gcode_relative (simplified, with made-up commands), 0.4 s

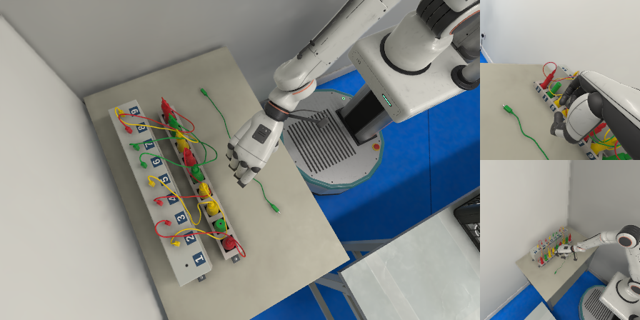R 682 127 133, 21 15 -97, 85 45 26, 8, tips 24 45 155, 25 88 157, 9 62 105, -14 57 94, -31 56 84. Base. Camera 849 273 891, -20 -25 -95, -89 45 7

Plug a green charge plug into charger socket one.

G91 G1 X-33.5 Y60.2 Z-61.1 A10.9 B14.9 C-2.6 S8.2
